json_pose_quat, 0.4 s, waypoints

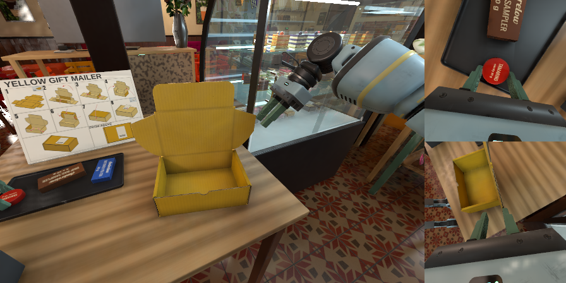R 661 -193 192, -1 60 -80, 100 1 0, 32. L 584 543 22, 13 -21 -97, -83 -56 1, 54. Base. Camera 243 -8 407, 82 -7 -56, -9 -100 0
{"right": {"position": [0.661, -0.193, 0.192], "rotation": [0.224, -0.669, -0.673, -0.221], "gripper": 0.032}, "left": {"position": [0.584, 0.543, 0.022], "rotation": [0.062, 0.877, -0.465, 0.104], "gripper": 0.054}, "base": [0.000, 0.000, 0.000]}

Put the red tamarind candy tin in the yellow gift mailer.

{"left": {"position": [0.584, 0.539, 0.056], "rotation": [0.062, 0.879, -0.461, 0.105], "gripper": 0.052}}
